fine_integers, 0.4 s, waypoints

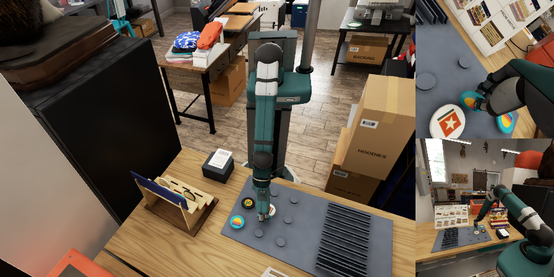R 681 26 943, -6 0 -100, 100 2 -6, 2, tips 15 39 124, 24 55 125, 7 56 125. Base. Camera 1194 41 1845, -69 -26 -68, -23 96 -13
68105,2574,94275,-21713,-22121,674,193,1508,3862,12408,2406,5529,12531,666,5580,12510,0,0,0

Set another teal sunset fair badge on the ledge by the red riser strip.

67656,2565,94857,-21945,-22357,149,17,1599,4830,12152,2286,5000,12321,627,4988,12317,11,-1,-1
